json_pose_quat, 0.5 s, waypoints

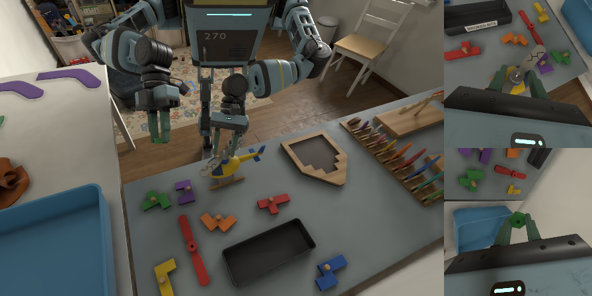R 714 -215 271, 77 4 -64, 34 82 46, 29. L 661 -45 135, 69 -18 -70, -26 -97 0, 45. Base. Camera 1082 -90 686, -62 5 -78, 6 100 2
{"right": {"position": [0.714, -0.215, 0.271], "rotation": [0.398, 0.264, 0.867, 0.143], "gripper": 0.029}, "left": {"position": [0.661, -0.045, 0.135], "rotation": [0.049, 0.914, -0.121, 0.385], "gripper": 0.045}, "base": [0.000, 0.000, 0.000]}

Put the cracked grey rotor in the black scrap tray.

{"right": {"position": [0.714, -0.215, 0.272], "gripper": 0.019}, "left": {"position": [0.661, -0.046, 0.135], "rotation": [0.050, 0.913, -0.123, 0.385], "gripper": 0.017}}
